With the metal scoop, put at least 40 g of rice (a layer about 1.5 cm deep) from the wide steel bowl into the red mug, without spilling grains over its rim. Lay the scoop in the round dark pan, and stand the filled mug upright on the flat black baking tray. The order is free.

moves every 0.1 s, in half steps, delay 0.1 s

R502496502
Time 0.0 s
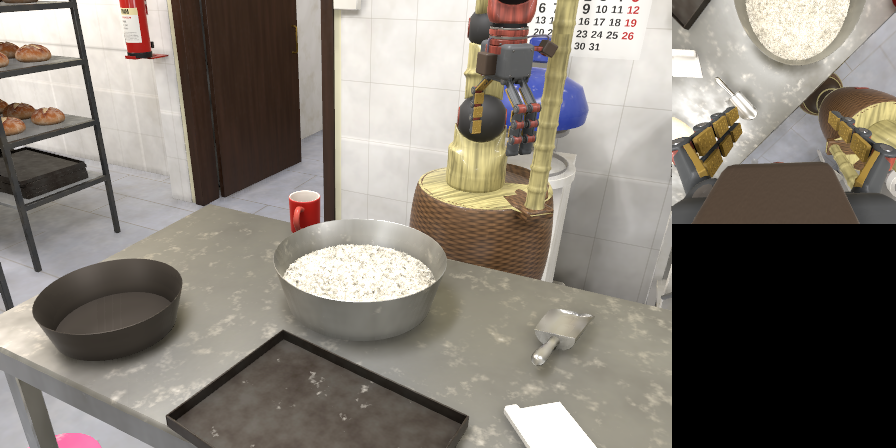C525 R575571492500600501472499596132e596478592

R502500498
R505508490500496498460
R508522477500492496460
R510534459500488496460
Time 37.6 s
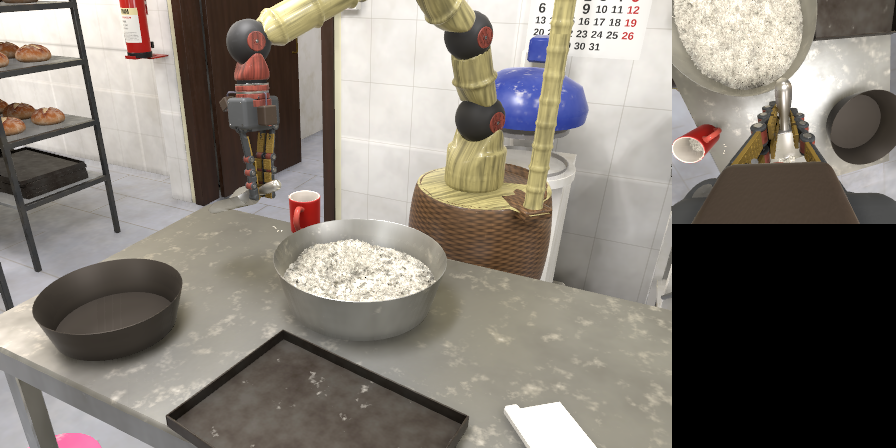C525 R463597502502599486438490422018e547498571

R441520450511466515500
R439520452510468517500
R436520455510468519500
R434520459508466519500
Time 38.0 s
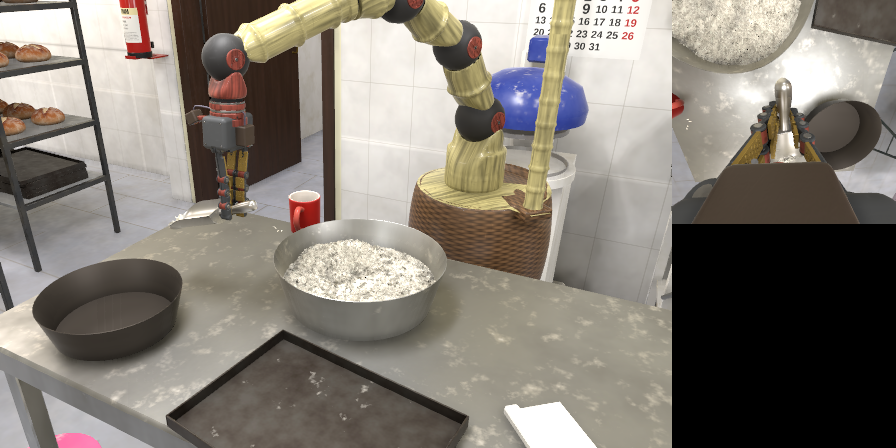C525 R450602491495600494459493409018e537509559

R429522463506466519500
R427522464506468521500
R425522464506468523500
R421522464504466522500
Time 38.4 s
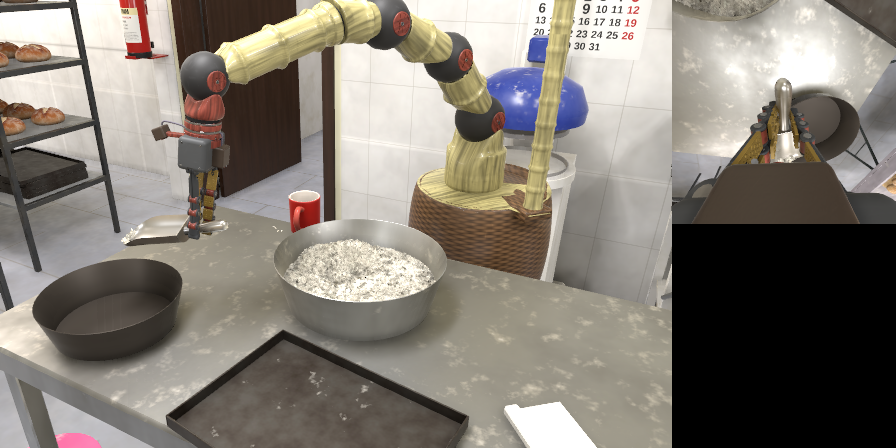C525 R435608482484599497483495402018e529521550

R419524468504466521500
R416528471502468520500
R422530476500472520500
R434530481500476518500
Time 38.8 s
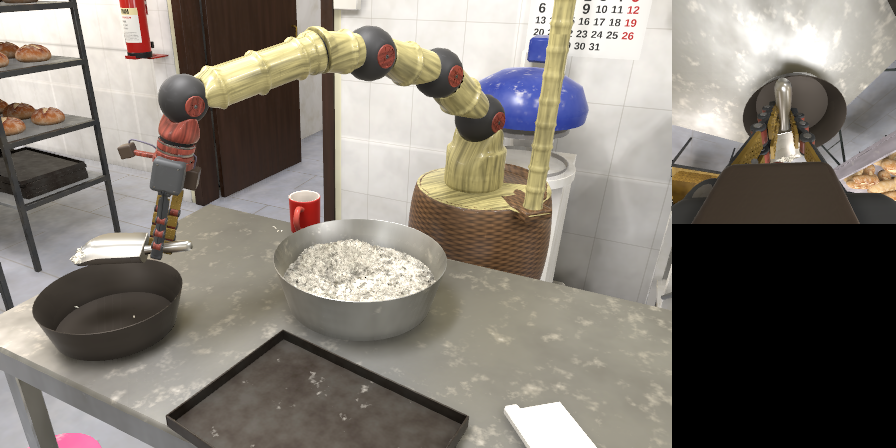C525 R418614474472596495507497400018e521535544

R455522489499482514500
R472514495499488510500
R488500503497494506500
R499496506
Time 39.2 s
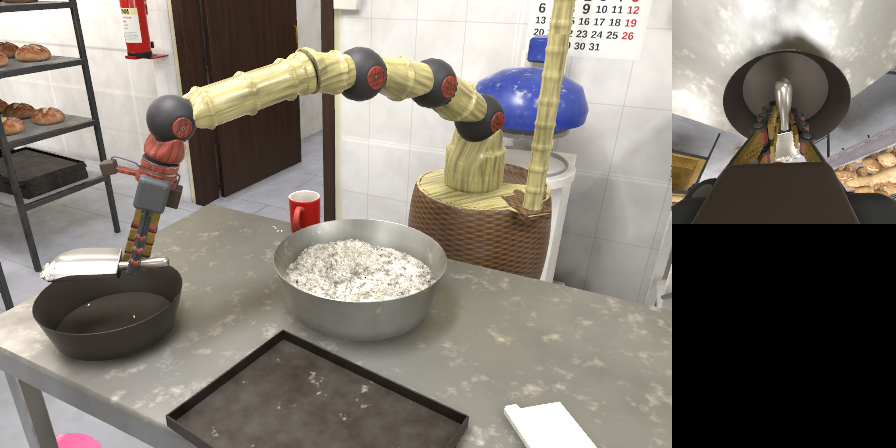C525 R409619471465593492519499402018e517545542

hold
hold
hold
hold
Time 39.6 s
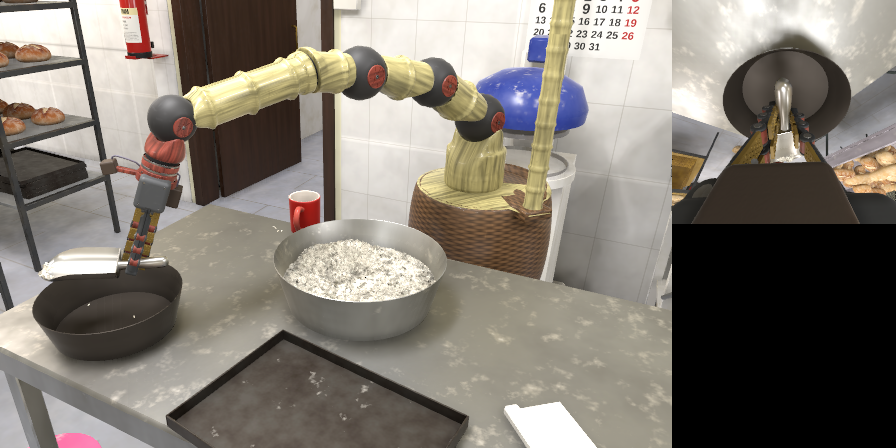C525 R409619471465593491519498402018e517545542

hold
hold
hold
hold
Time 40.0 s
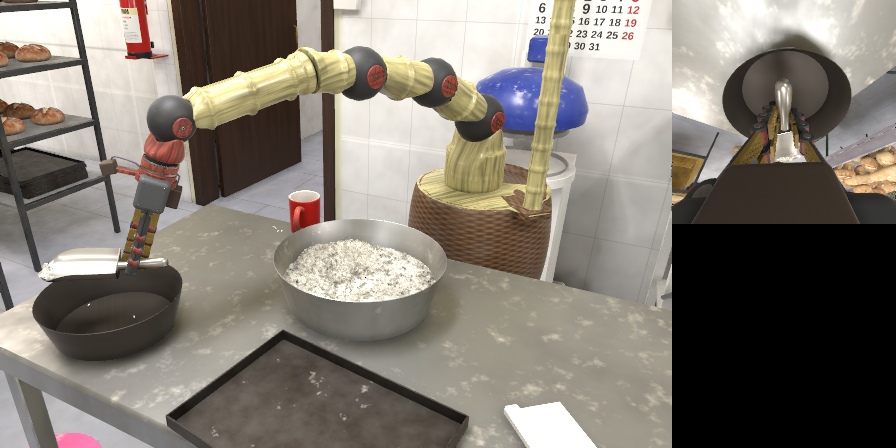C525 R408619471465593491519498402018e517545542

hold
R504504504
R506514503500500498500
R506532501500500496500
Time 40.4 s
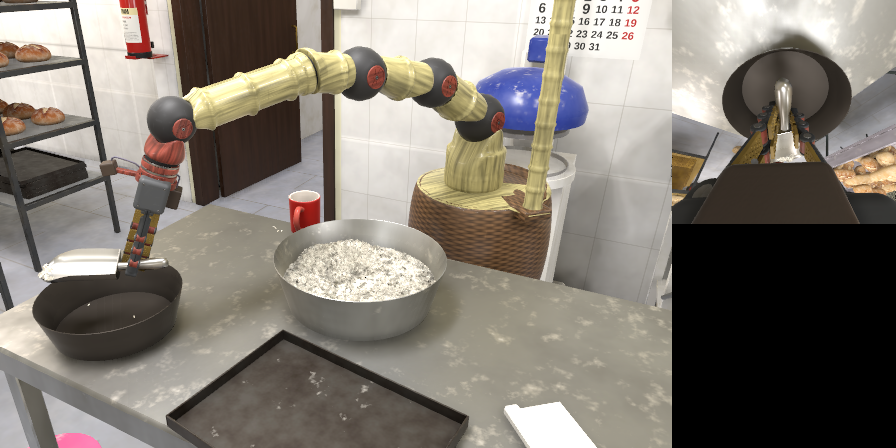C525 R408620471465593491519498402018e517545542

R506546499501500494500
R508562501501500494500
R508566501501500494500
R506556501499500494500
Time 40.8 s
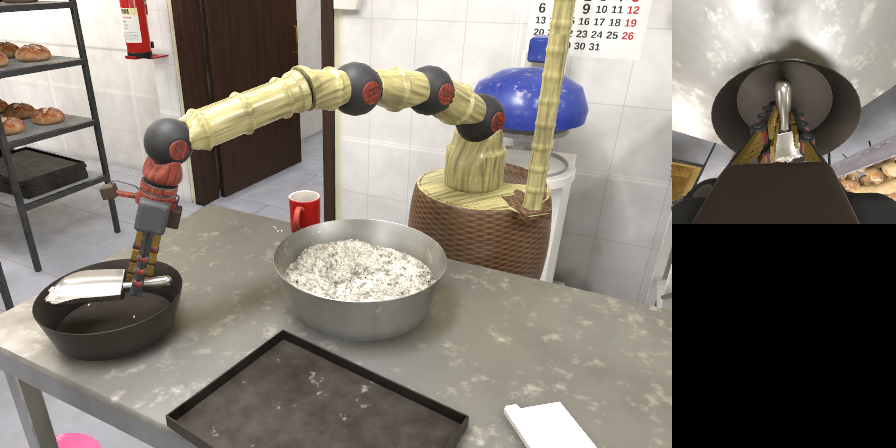C525 R409633470470595492519498402018e514555540

R506546503499500494500
R506530505
R507522507500500498500
R506508505
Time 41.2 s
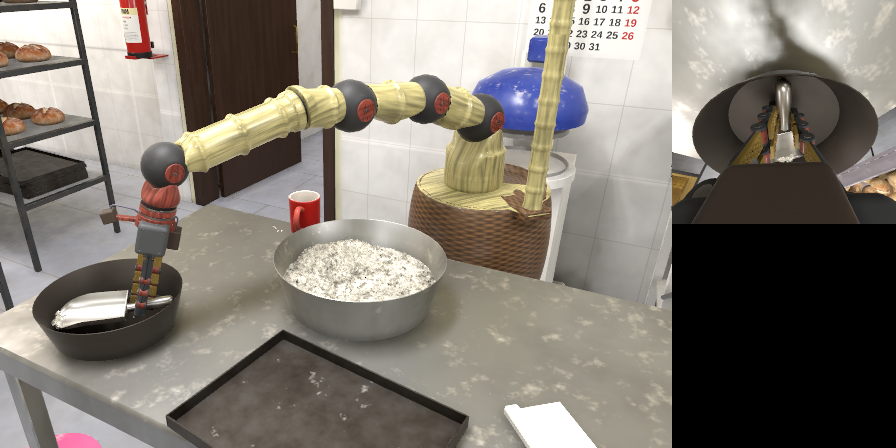C525 R409641470473596492519497402018e512561539

R505508507500500498524
hold
R505508507
hold
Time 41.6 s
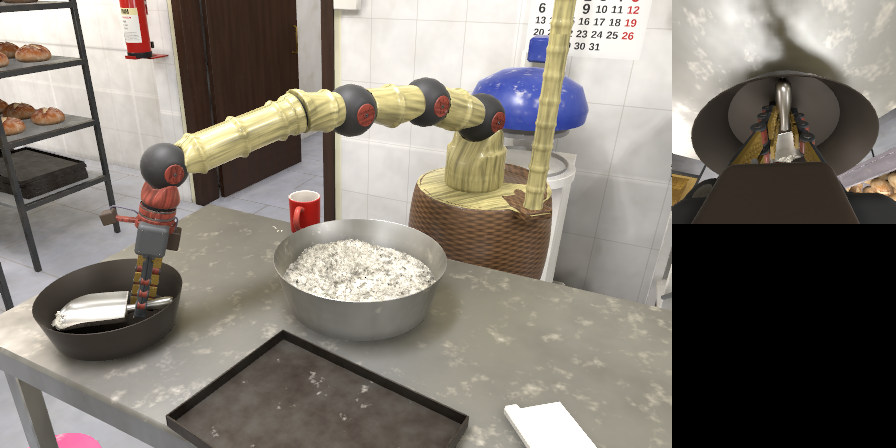C525 R409641470474596492518497402018e511564539

hold
hold
hold
R507498509
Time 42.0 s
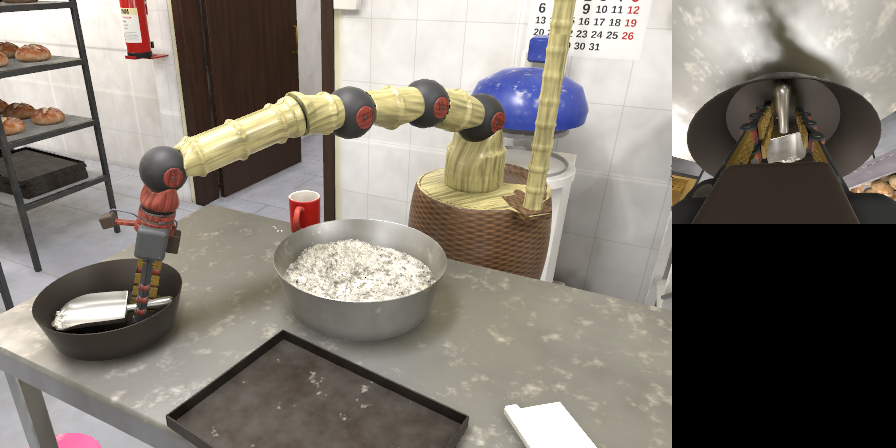C525 R409643469474596492518497402041e511565539

hold
hold
hold
R508496505
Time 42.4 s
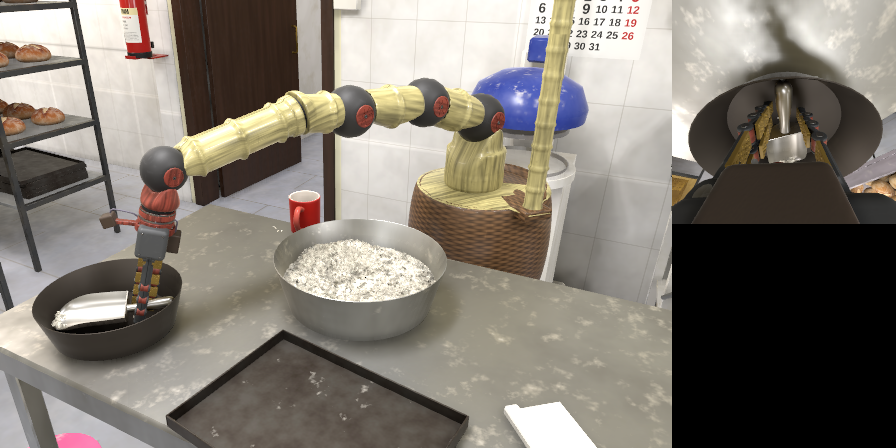C525 R409643470474596492518497402041e511564539

R509488507
R513476509
R519452512500502500500
R523430514500506500500
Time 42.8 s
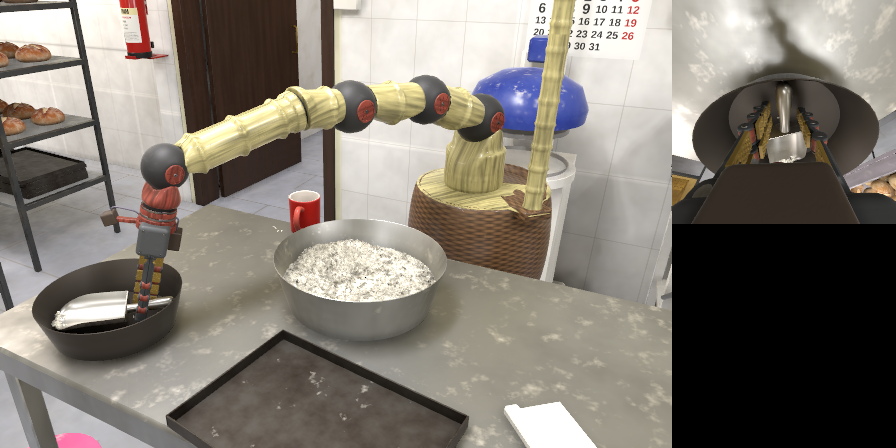C525 R410641470474596492518497402042e512562539

R526414519500512496500
R528406525501518494500
R529404533501526492500
R534410542501534490540
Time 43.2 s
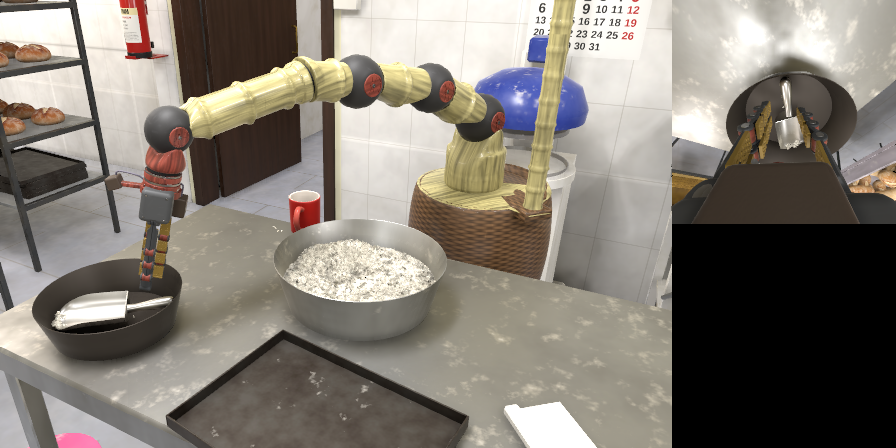C525 R415624473476597495508497400042e515549541

R540430556499540488540
R549454569499542488540
R558478582499546486540
R565492589497548486540
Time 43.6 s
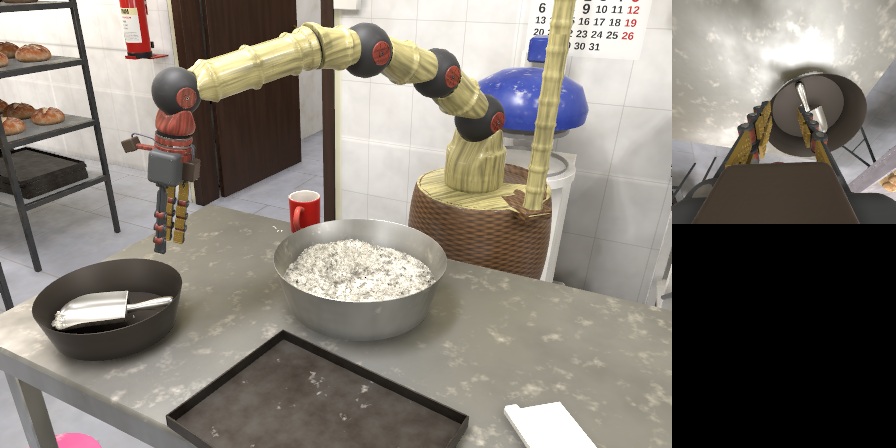C525 R423612485482598500480496402043e520534547

R567504593497550486540
R567504593495550485540
R567506595493550485540
R569506593493550485540
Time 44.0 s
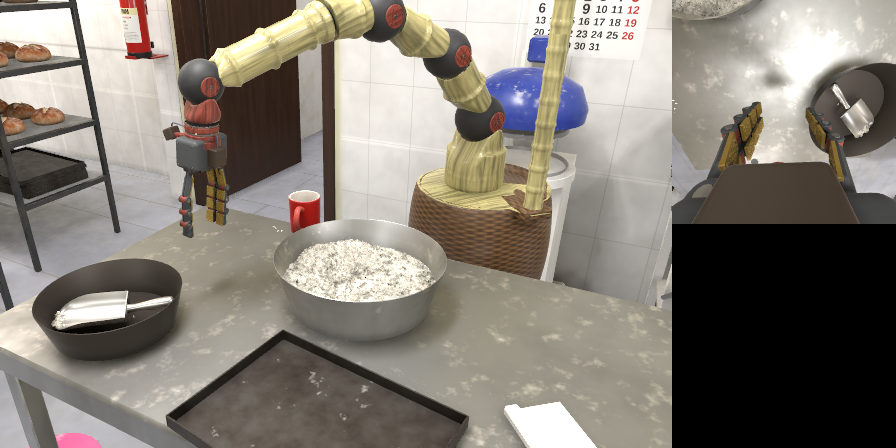C525 R438613505492600501444496417080e529514560

R567506595493550487536
R567504593491550487500
R567504593491550489500
R567504593491550489500
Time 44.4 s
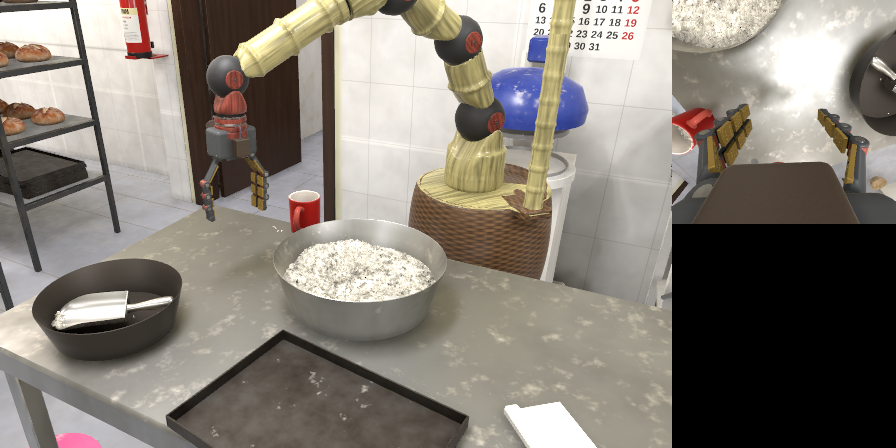C525 R452614524499600495418497443114e538503573

R567504593489550491500
R565504593489550491500
R565504593489548493500
R565504591488548495500
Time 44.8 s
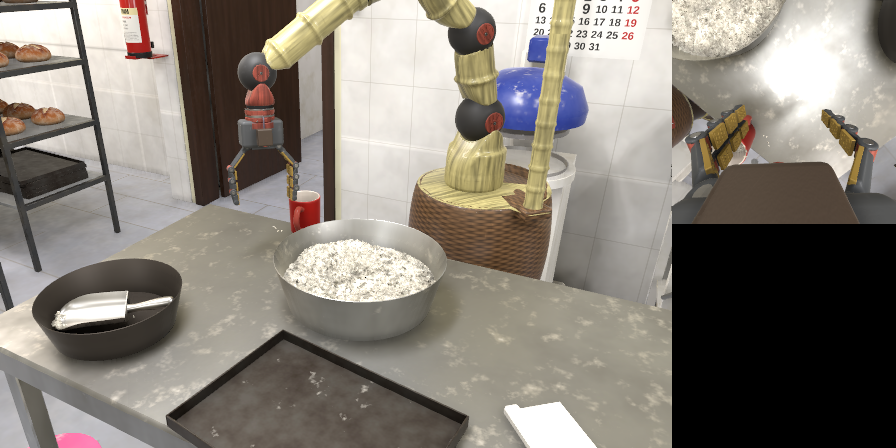C525 R463616541501599488404498471116e546496583

R567504591488548497500
R565504591488548497500
R560504585488544497500
R551504574490538497500
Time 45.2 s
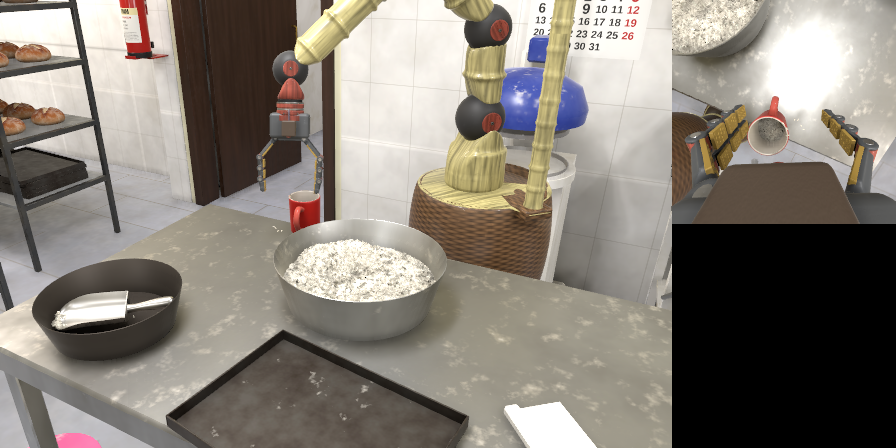C525 R477617559497598479400498506116e560489594

R537502554494526497500
R523500532496516498500
R511498515500508500500
hold
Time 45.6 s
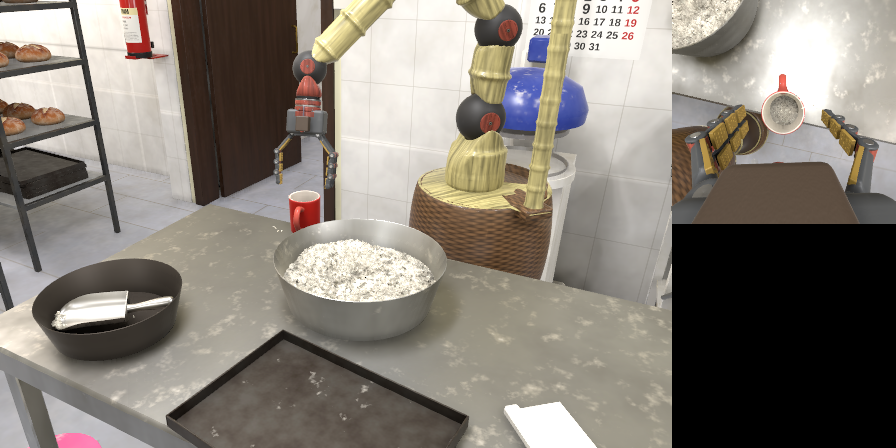C525 R484618568494596474403500524116e569486600

hold
hold
hold
R502504502
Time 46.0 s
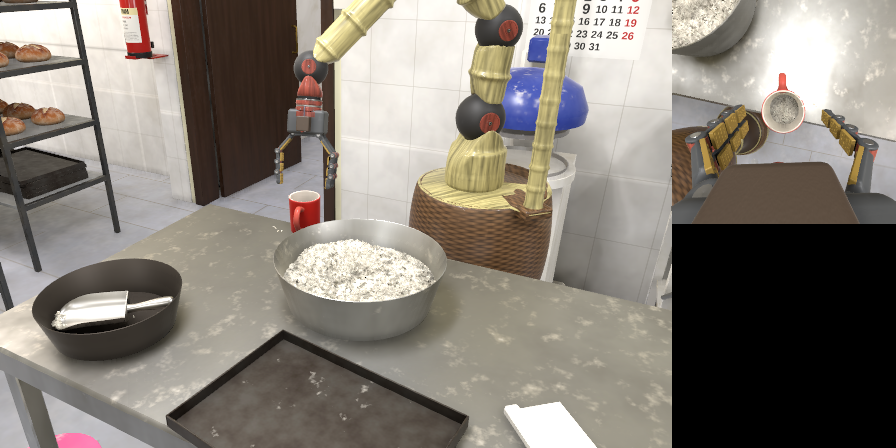C525 R484618568493597475403499524116e570486600

R502514500
R502526498498500498500
R502534498
R502542498
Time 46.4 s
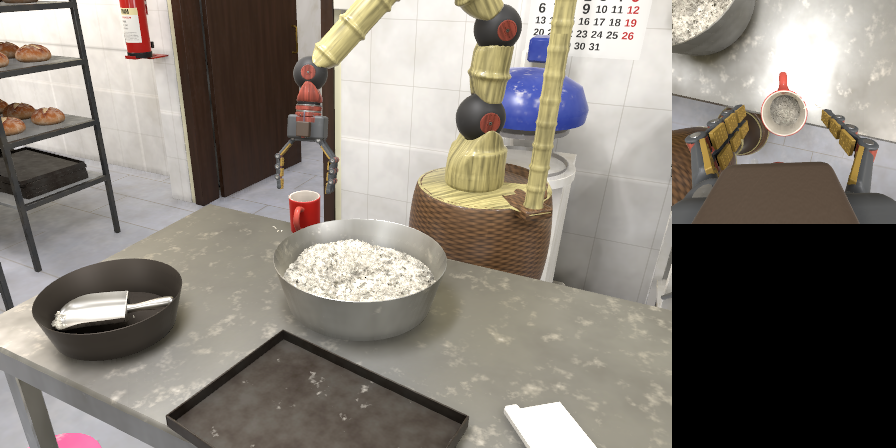C525 R484622568494597475403501524116e567487599

R504546498
R504540500
R502530502
R502520502
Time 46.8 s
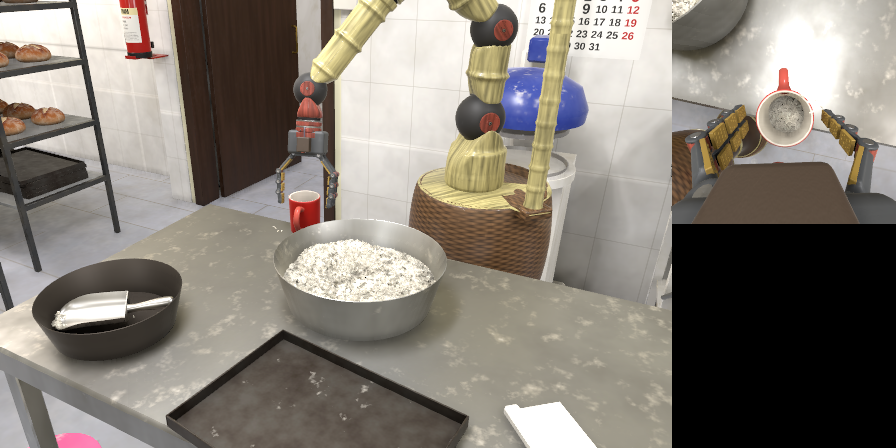C525 R484631567494597475403501524116e562490598

R502514502
hold
hold
hold
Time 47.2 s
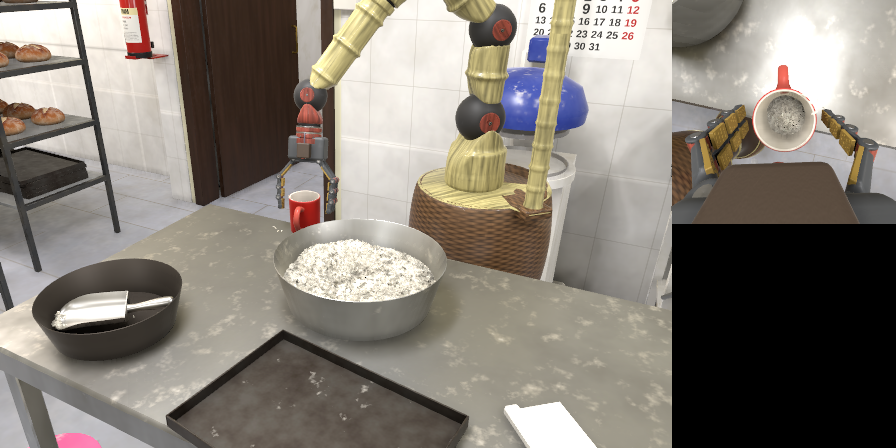C525 R484634567494597475403501524116e560492598

R502496502500500500460
R502496502500500500460
R502498502500500500460
hold
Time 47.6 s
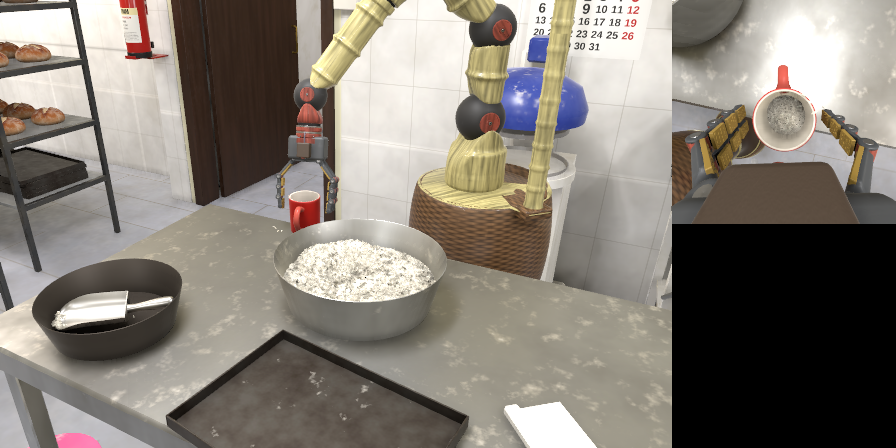C525 R484634567494597475403501524115e560492598

hold
R502496500500500500460
R502496500500500500460
R502496502500500500460
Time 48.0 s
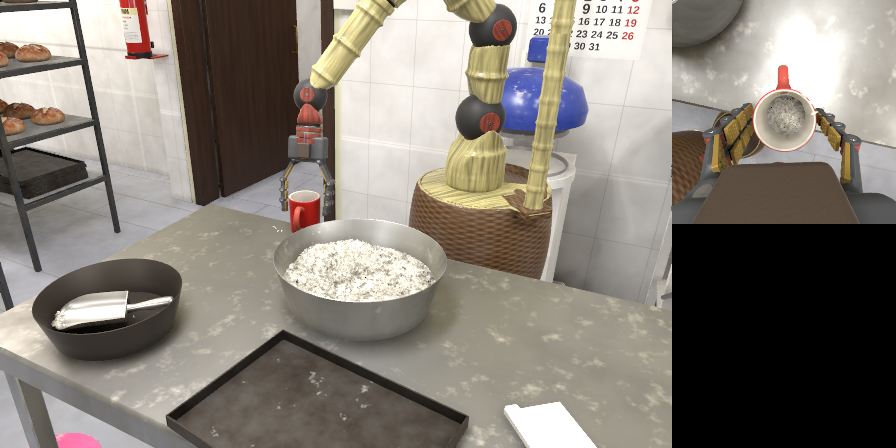C525 R484634567494597475403501524092e560492598

R502496502500500500460
R502496502500500500460
R502498502500500500490
R502498502500500500490
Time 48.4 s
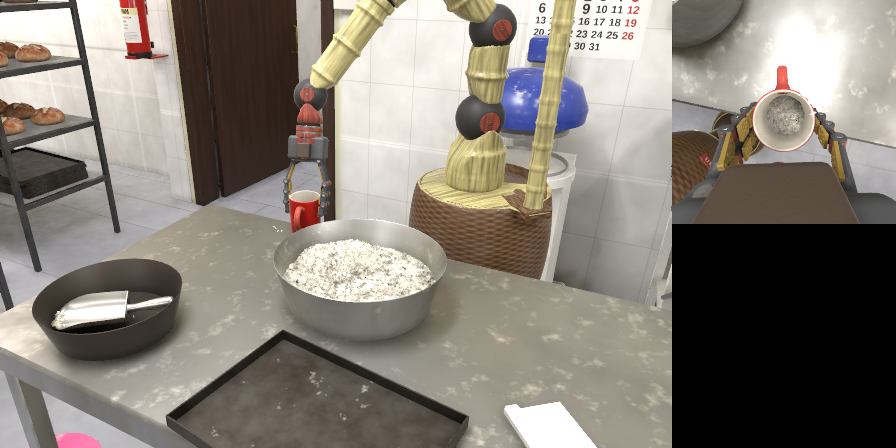C525 R484634567494597475403501524076e560492598

R502498502500500500490
hold
hold
hold
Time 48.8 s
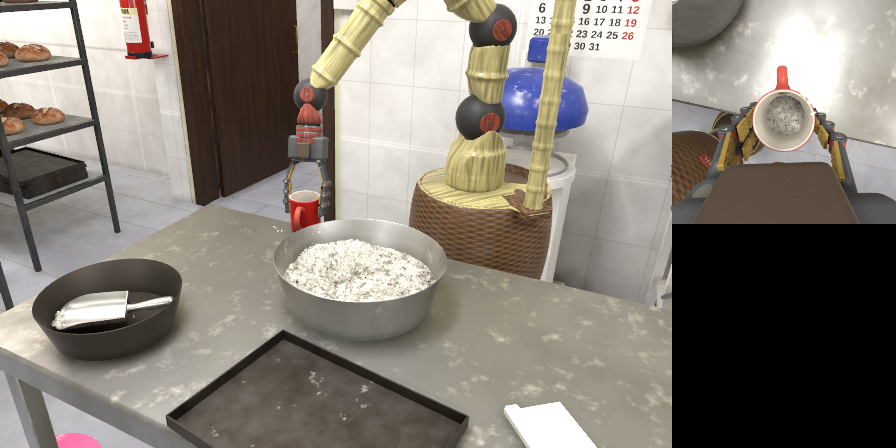C525 R484634567494597475403501524076e560492598

hold
hold
R502492502
R502482502
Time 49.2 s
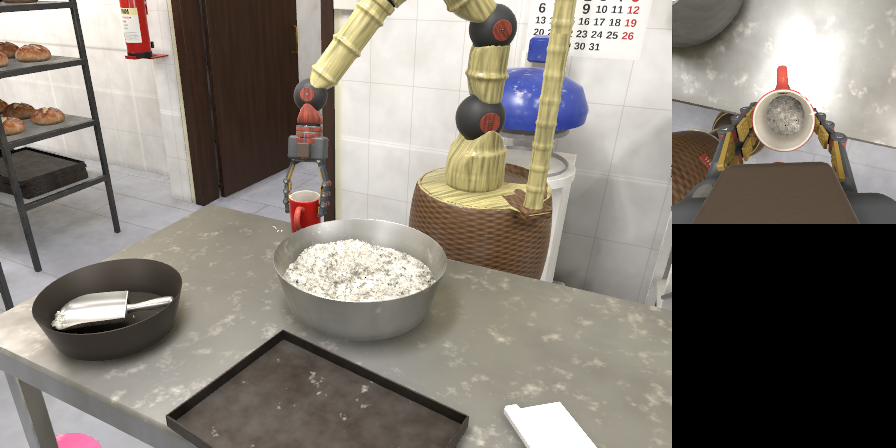C525 R484634567494597475403501524076e560492598

R502462500
R502440498500500502500
R503416494
R503400488
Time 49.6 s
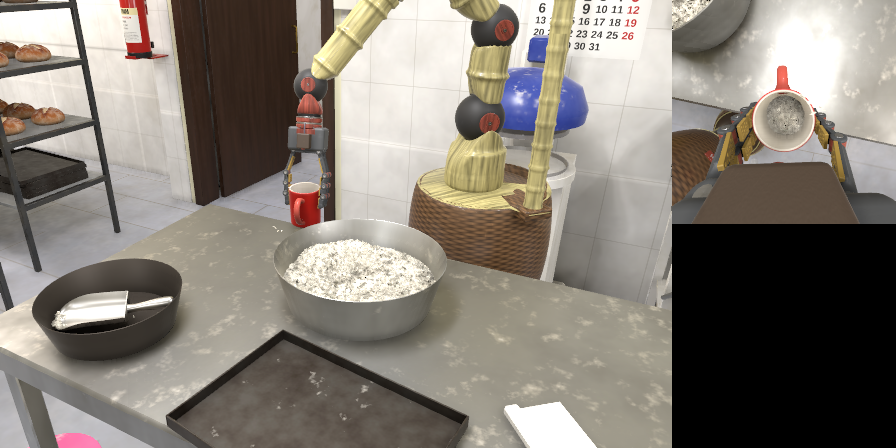C525 R484626567494597475403500524076e564489598

R502394480
R501402470498498500500
R503422452
R505446432
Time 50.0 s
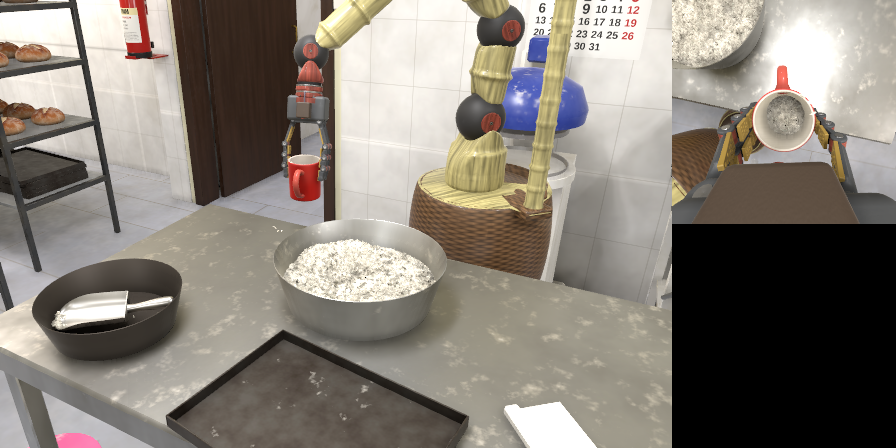C525 R484607562494597475403500524076e574484599

R507470412
R506484398
R509492392
R509494392
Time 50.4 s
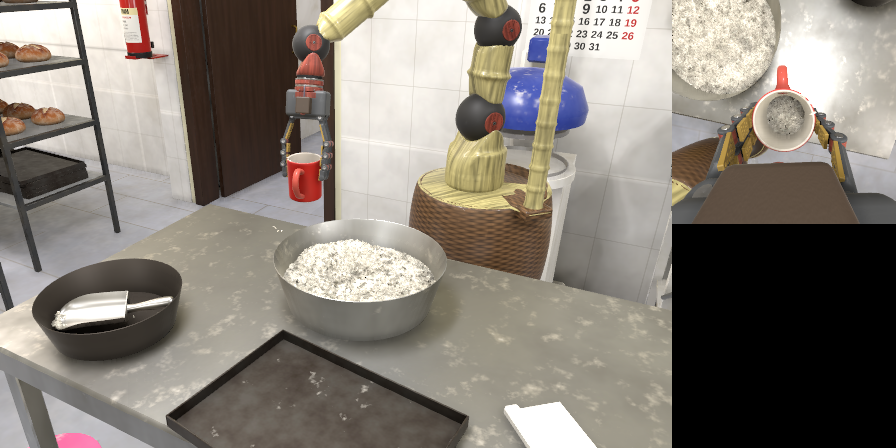C525 R485602543494597476403500524076e575483596

R509494392
R509492392
R509492392
R509494392
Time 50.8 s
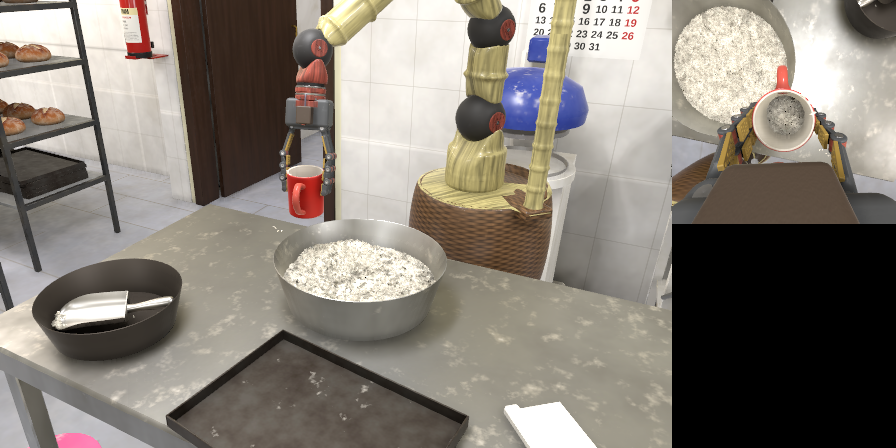C525 R487602520494597476403500524076e571485588

R509494392
R509494392
R509492394
R509492394
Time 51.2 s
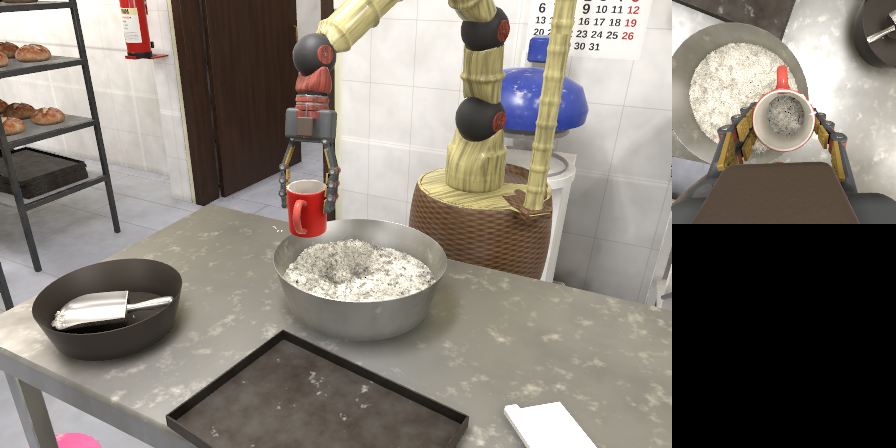C525 R488602497494597476403500524076e566488577

R507492394
R507494392
R507494392
R509494394
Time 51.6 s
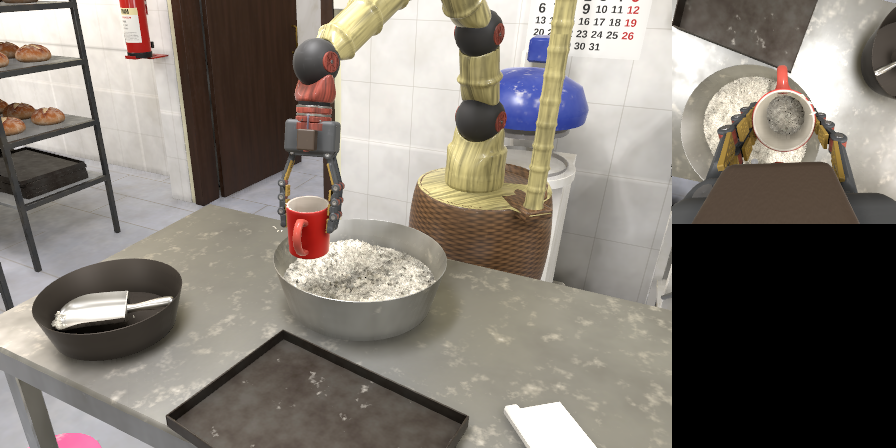C525 R490601472494597476403500524076e560495562

R509492394
R509492394
R509492394
R509494392
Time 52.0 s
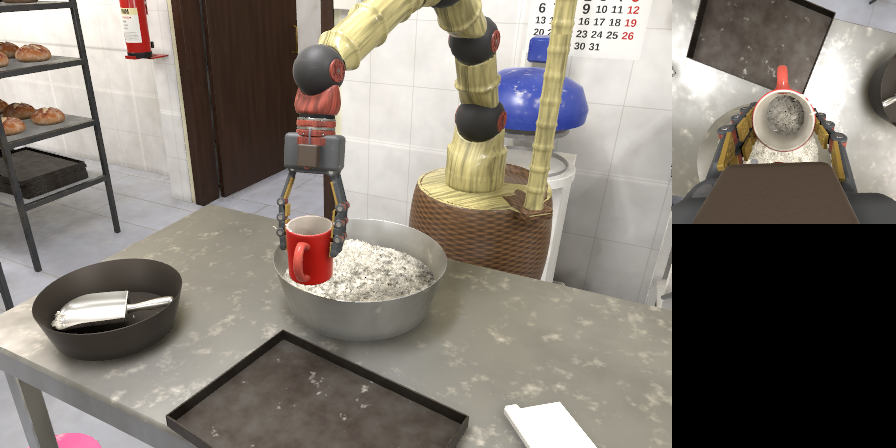C525 R491601449494597476403500524076e556503548

R509492394
R509494394
R509492394
R509494396
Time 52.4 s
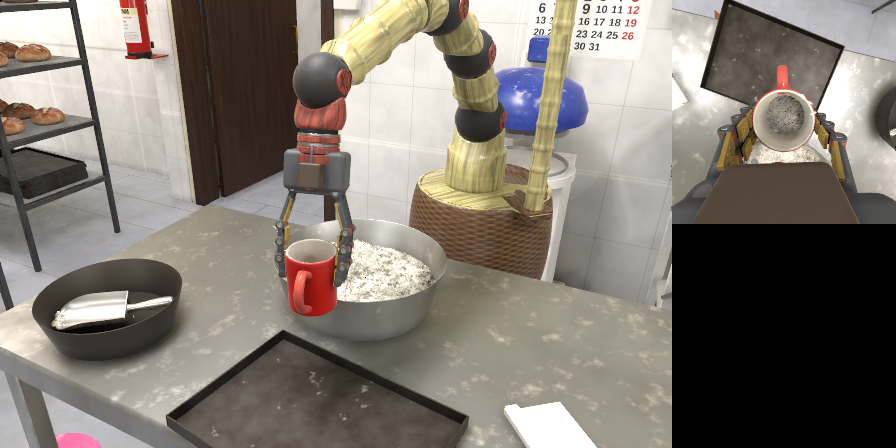C525 R492601426494597476403499524076e553517532

R508500406496500500500
R507510416
R507532432
R505554448
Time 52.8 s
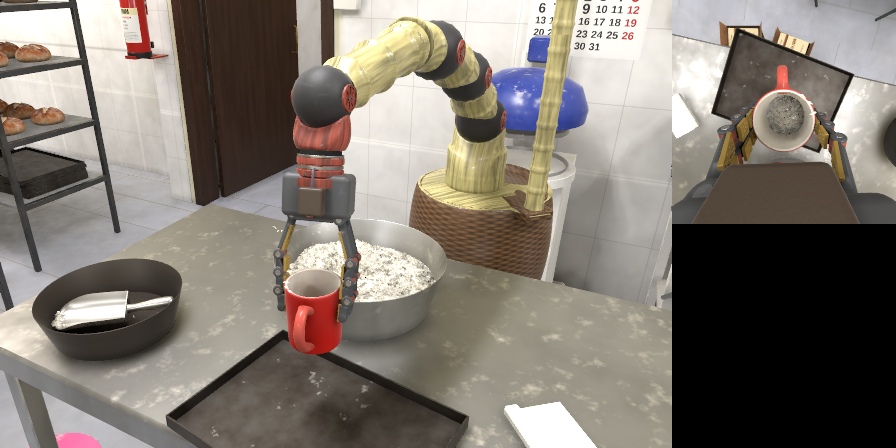C525 R493603409494597475403500524076e550531521

R505572468
R504576484
R504560496
R504538500
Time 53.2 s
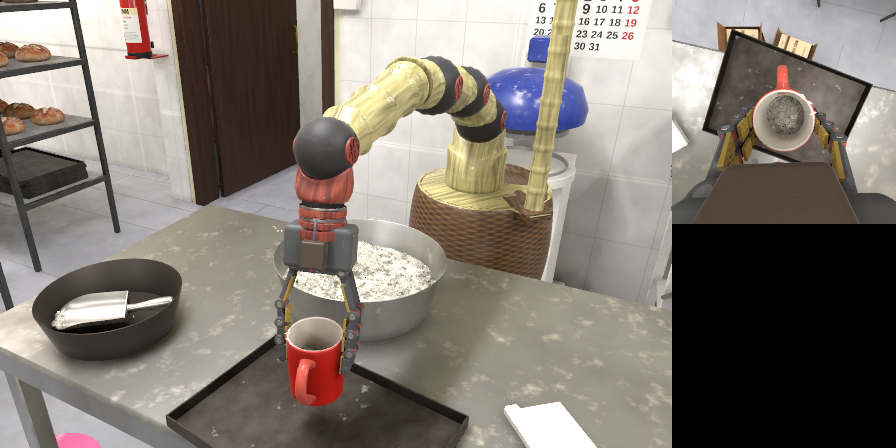C525 R494619402494597475403500524076e549546513

R504514504
R503502506
hold
hold
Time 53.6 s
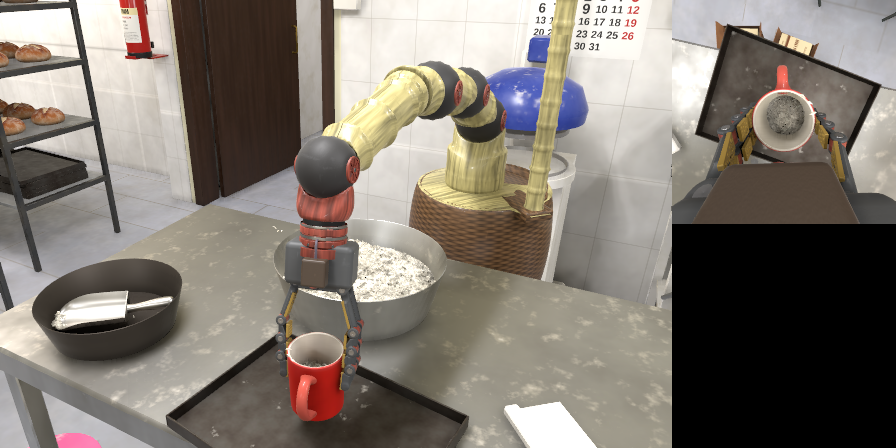C525 R494623401494597475403500524076e549548513

hold
hold
hold
R503492508
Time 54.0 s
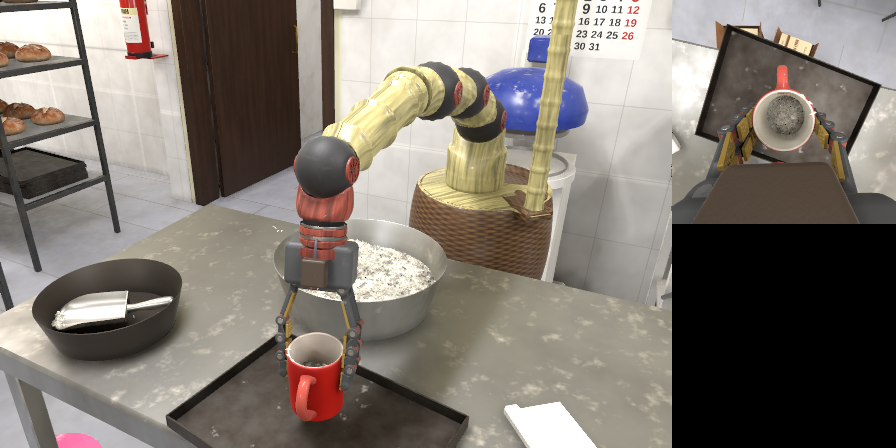C525 R494623401494597475403500524076e549548512

hold
R503492508
hold
hold
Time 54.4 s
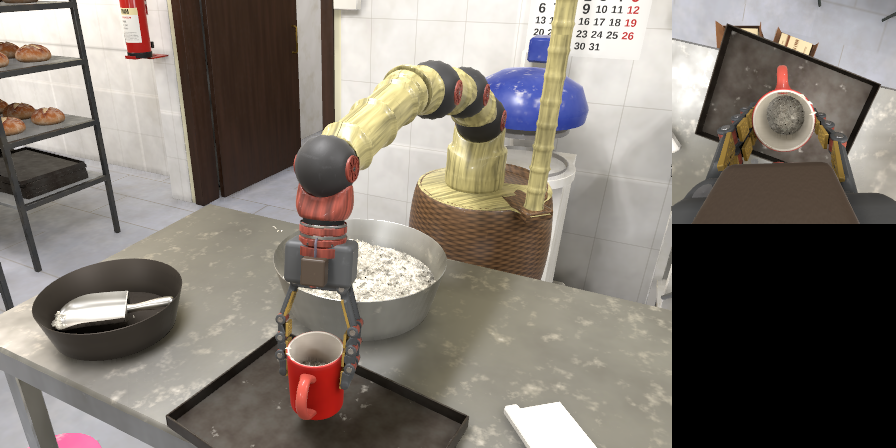C525 R494623402494597475403500524076e549548513

R503498506
R503506506
R501516506
R501524506
